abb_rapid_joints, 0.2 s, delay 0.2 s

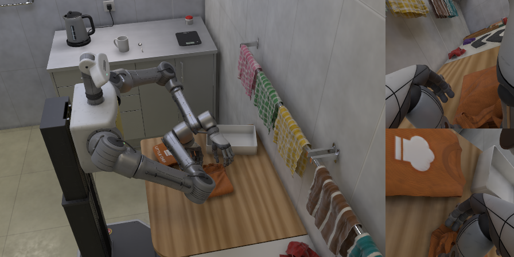R joints 56 19 -83 117 38 -94 42, 442 53 54, 0 -49 -87, 50 75 -42, 50, tips 13 17 134, 25 84 135, 7 83 135, -11 84 131. L joints 56 52 -91 104 40 -4 37, 588 56 53, 0 -38 -92, -50 80 -33, 50, tips 13 -18 134, 25 -84 135, 6 -84 135, -12 -84 132. Torso joints 774. Base. Camera 240 -1277 1400, 12 76 -63, 98 -18 -3
T_ROB_R: MoveAbsJ [56.5,18.7,-83.1,116.5,37.8,-94.1,41.5], vmax, fine, tool0;
T_ROB_R: g_MoveTo 49.9;
T_ROB_R: Set_thumb [13.2,17.5,133.8];
T_ROB_R: Set_index [25.0,83.8,135.2];
T_ROB_R: Set_middle [6.7,83.4,135.3];
T_ROB_R: Set_ring [-11.4,84.4,131.5];
T_ROB_L: MoveAbsJ [56.3,52.3,-91.0,104.1,40.2,-4.1,36.9], vmax, fine, tool0;
T_ROB_L: g_MoveTo 49.6;
T_ROB_L: Set_thumb [13.2,-17.8,134.0];
T_ROB_L: Set_index [24.8,-83.6,135.3];
T_ROB_L: Set_middle [6.2,-83.7,135.5];
T_ROB_L: Set_ring [-11.5,-84.5,131.5];
Set_torso [774.2];
Set_base [0.0,0.0,0.0];

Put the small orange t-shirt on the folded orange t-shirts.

T_ROB_R: MoveAbsJ [55.4,19.6,-81.7,117.7,36.3,-91.1,41.7], vmax, fine, tool0;
T_ROB_R: g_MoveTo 49.6;
T_ROB_R: Set_thumb [13.2,17.6,133.8];
T_ROB_R: Set_index [25.0,83.7,135.2];
T_ROB_R: Set_middle [6.8,83.6,135.3];
T_ROB_R: Set_ring [-11.5,84.7,131.0];
T_ROB_L: MoveAbsJ [58.9,53.7,-92.5,106.4,40.3,-8.1,37.8], vmax, fine, tool0;
T_ROB_L: g_MoveTo 49.8;
T_ROB_L: Set_thumb [13.4,-17.5,134.2];
T_ROB_L: Set_index [24.9,-84.2,135.8];
T_ROB_L: Set_middle [6.8,-83.2,135.3];
T_ROB_L: Set_ring [-11.6,-84.6,131.5];
